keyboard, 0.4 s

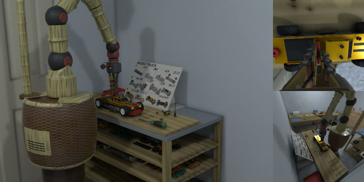R -141 562 2222, 2 100 -3, 67 -4 -74, 6. Camera 697, 0 25 97, 100 1 0

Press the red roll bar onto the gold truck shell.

> f4 x6
